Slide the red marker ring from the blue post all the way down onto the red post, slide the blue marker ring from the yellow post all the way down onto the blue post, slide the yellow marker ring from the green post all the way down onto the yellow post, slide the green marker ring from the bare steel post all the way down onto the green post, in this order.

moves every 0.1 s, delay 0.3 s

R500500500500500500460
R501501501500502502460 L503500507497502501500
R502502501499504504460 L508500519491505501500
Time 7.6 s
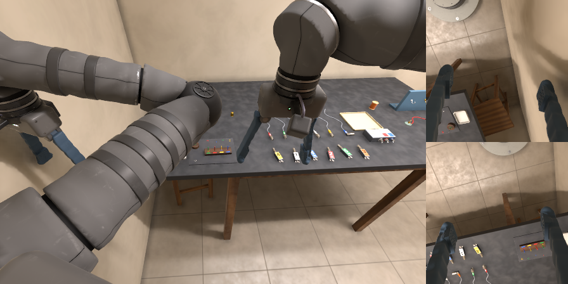C544 R534583321500600500400500503124e608518283 L414593324500600500406500533124e493555331

R505503503498508508500 L514500538484511505500
R507505504497512512460 L517501556476517509500
R508506506497515515463 L518501571472523516500
R509507506496517517500 L516501579469528523500
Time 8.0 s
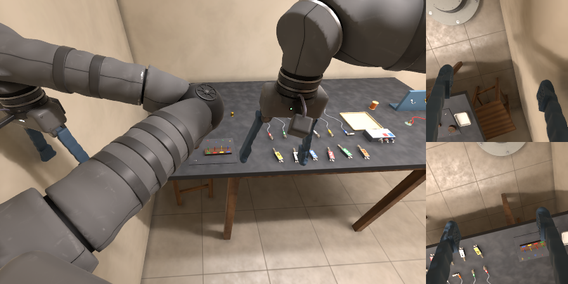C544 R534583322496600499400496507087e610520282 L416593329498600492407501537124e496557330

R509507507496517518500 L513499582469533530500
R509507507496518520500 L510498582468538537500
R509506507496517520500 L507497579468541541500
R508506506495517520500 L506496574468542543500
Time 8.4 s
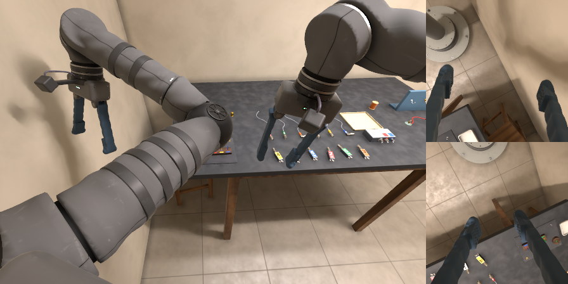C544 R537585323479598498405480524050e620530278 L421593352471589464421499562124e499567326

R507505507495516519500 L506495568468542544500e480567486
R506505507495515519500 L506493562466541545500e471575482
R506504507495515518500 L509493556464540546500e466579476
R505504506495514518500 L512494551462538546500e468575469
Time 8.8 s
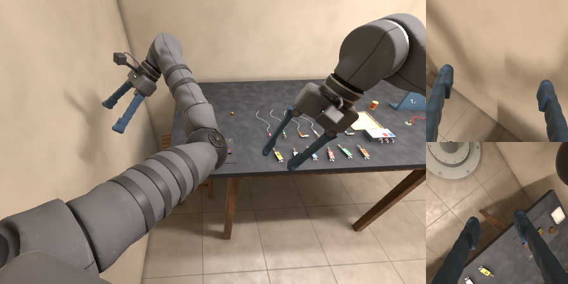C544 R539587326458591499418462543050e629542272 L423591377421549463457499590124e496583323

R506504506495514519500 L517494546460535547500
R506504506495513519500 L521494543458532548500
R506504506495513519500 L526495540458528550500
R506504506495513519500 L530496536458525551500
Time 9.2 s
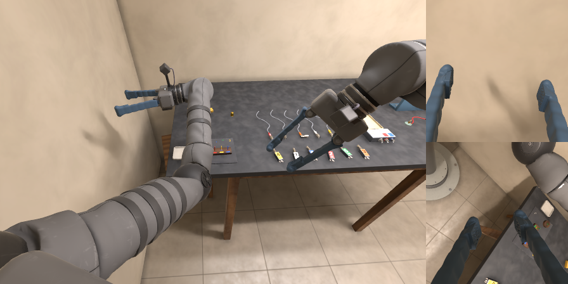C544 R541588328440580502435450557050e635552265 L426589393400493493492526596124e486607315

R506504506495512519500 L533499532458522553500
R507503506494512519500 L537501528459519555500
R507503506494511519500 L539504524460517557500
R507503506494511519500 L541506520463515559500
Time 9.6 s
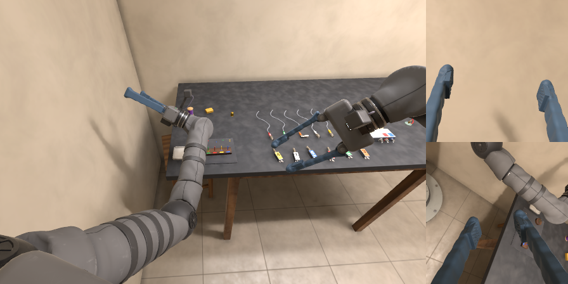C544 R543590330426566508455442568050e639562258 L435588405421449534492564576124e475626300

R507503505495511519500 L543509516464512561500
R507503505495511519500 L544513513465510562500
R507503505495511520500 L544516509465506562500
R508503505494510520500 L544518505466504562500
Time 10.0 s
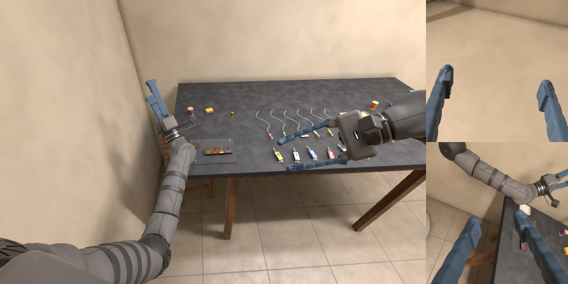C544 R545590331416552513474440575050e641569252 L445589412461436566462577552124e462636288

R509503505494510520500 L543520502467501561500
R509503505494509519500 L541521499469500561500
R510503505495509519500 L539523496471499561500e500499502
R510502504495509519500 L537524494473500561500e498497513
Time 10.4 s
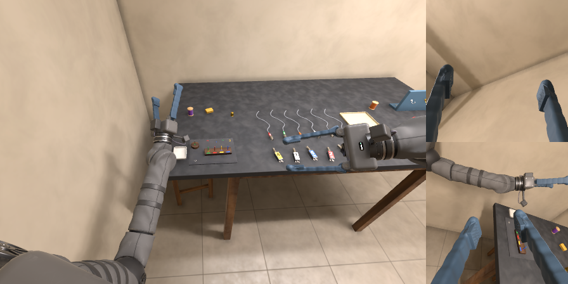C544 R548591333408532521499442581050e642580243 L462596416508460591416546528124e447642276

R510502504495509520500 L535526492474501562500
R510503503495509520500 L534528489476503564500
R511503503495508520500 L533529487479506566500
R511503503495508520500 L532529485481510566500
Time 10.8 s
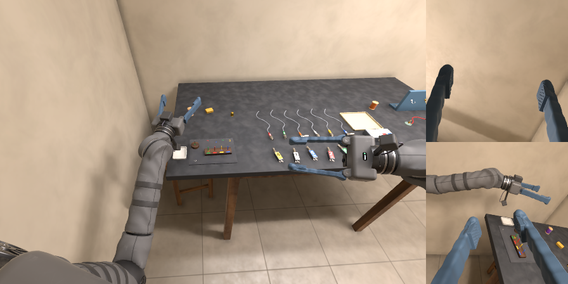C544 R551592334405516528516448584050e641586239 L473602415521495598402497521124e448642276

R512503503496508520500 L530529484483515566500
R512503503496507520500 L529529484485519565500
R512503502496507520500 L527529483488523565500
R512503502496506520500 L526529482490526564500
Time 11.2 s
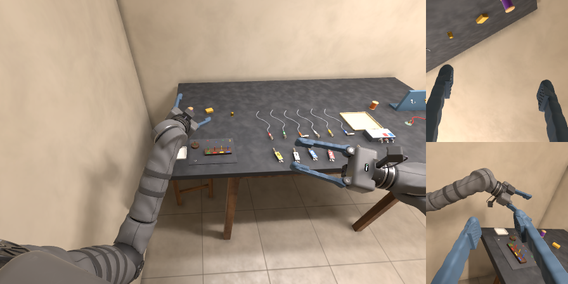C544 R555593335407495537536460584050e638597231 L486612410516535592435433537124e444638289

R512503502497506520500 L524528481492529563500
R513503502497506520500 L523528481494531562500
R513503501497506520500e482525487 L522528482495532561500
R513503501498505520500 L522529482496533560500
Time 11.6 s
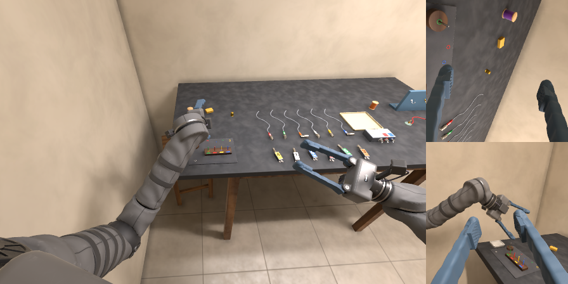C544 R558594336413477544549473582050e634606226 L494622404507554584506416554124e441632300

R513504501498505519500 L521529481497535559500
R513504501498505519500 L520529481498536559500
R512503500499505518500 L518526483498533553500
R510503500499504515500 L515522486498528544500
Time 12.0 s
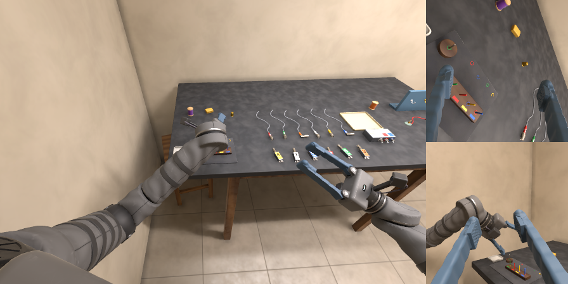C544 R563595337423460550559487580050e628614222 L502631398497559581574447541124e438627307

R507502500500503511500 L510515490499519530500
R504501500 L506508494499511516500
hold
hold
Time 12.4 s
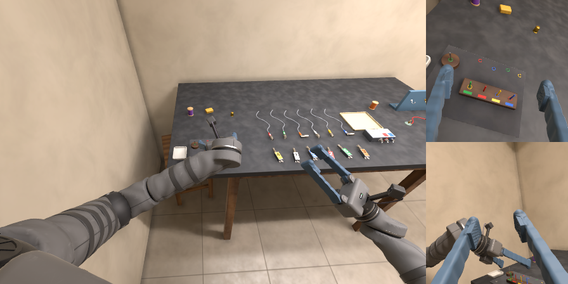C544 R566596336433448554564498577050e621621219 L507638393493557582599495512124e435622312

L500501500
hold
L500503501
L499512504
L498523507
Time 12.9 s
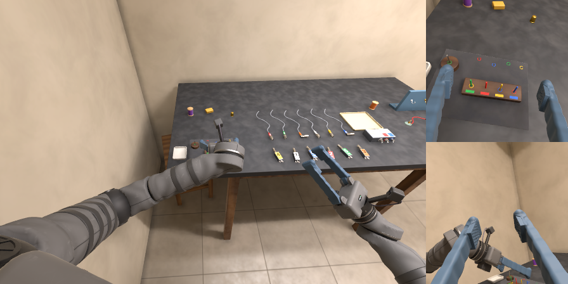C544 R567596336435447554564500577050e620622219 L507639393493557582600500508124e435622313

L498530508
L498531506
L499527504
L500522503
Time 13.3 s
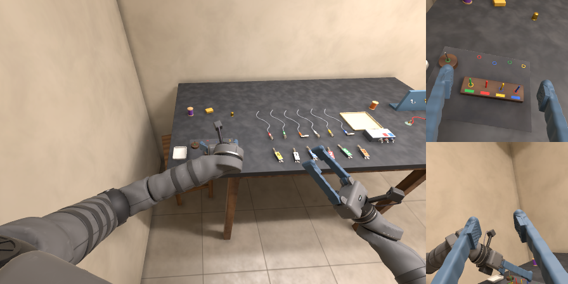C544 R567596337435447554564500577050e620622219 L507643394493557582600500508124e435621313

L500514505
L500508505
L500503505
hold
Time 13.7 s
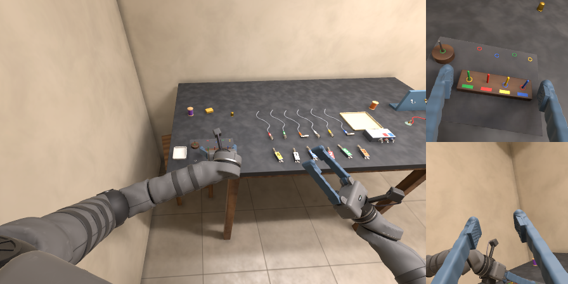C544 R567596336435447554564500577050e620622219 L507652396493557582600500508124e434622313

hold
L500500500500500500476
hold
hold
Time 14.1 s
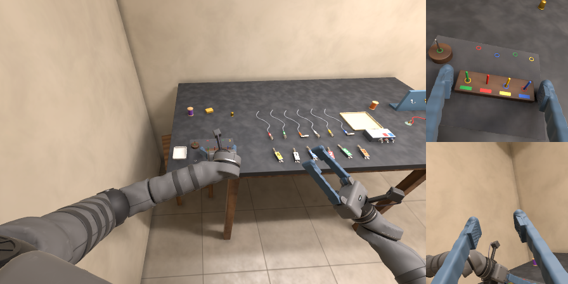C544 R567596336435447554564500577050e620622219 L507653397493557582600500508124e434621313

hold
hold
hold
hold
hold
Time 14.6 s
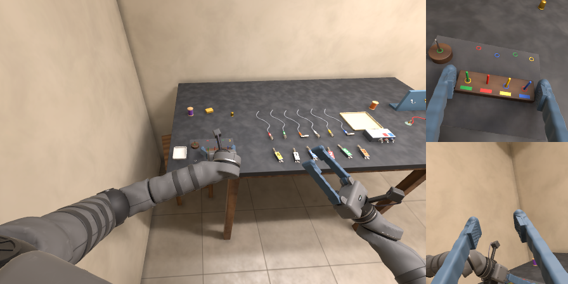C544 R567596337435447554564500577050e620622219 L507653397493557582600500508116e434621313

L501488499
L503474497499501499500
L508455492499503496500
L515442485497506492500
L522435478496509487500
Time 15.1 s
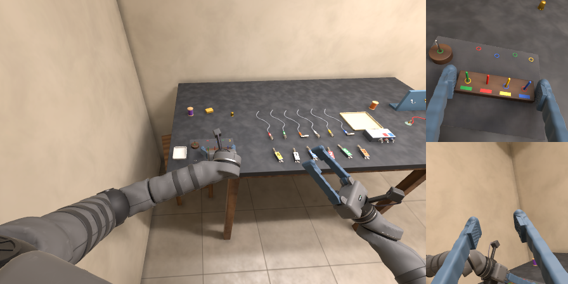C544 R567596337435447554564500577050e620622219 L507651397493557582600500508116e434621313

L529435472495512483500
L534438466494515479500
L538442462493517476500
L542445458492519474500
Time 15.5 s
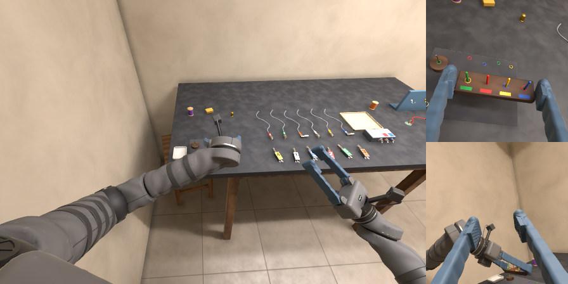C544 R567596336435447554564500577050e620622219 L513631390507561579599488500116e433620314

L544449456491520473500
L546452455491521472500
L546455454491521472500
L548457452491521471500e499504495
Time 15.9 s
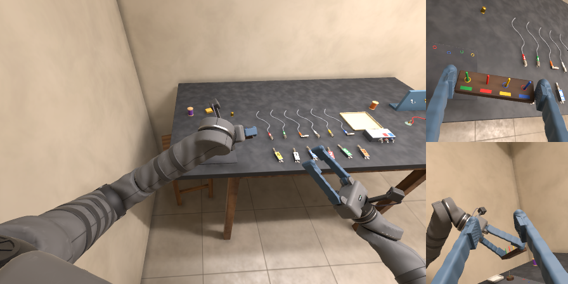C544 R567596336435447554564500577050e620622219 L526613378539560570591461483116e432619315

L549459450491521471500e504509491
L551462448491520471500e511514487
L550465449492519473500e516516485
L545473455493515479500e520516485
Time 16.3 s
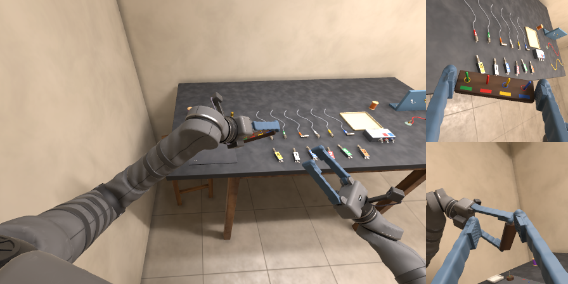C544 R567596336435447554564500577050e620622219 L541599363570550552569434470116e432619315

L536481465496511485500
L523490478
L512496489499503496500
hold
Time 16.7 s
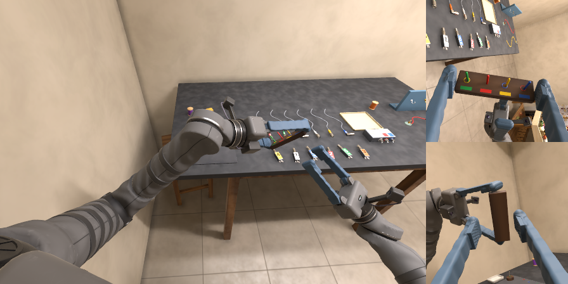C544 R567596337435447554564500577050e620622219 L554590349587535535546418466116e436623312

L501500499
hold
hold
R489491509
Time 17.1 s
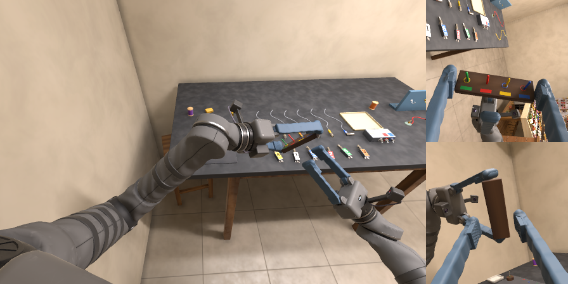C544 R567596336435447554564500577050e620622219 L558589345590531531541415466116e440625310

R479482518499501499500
R474479521
R479483518
R488490511
hold
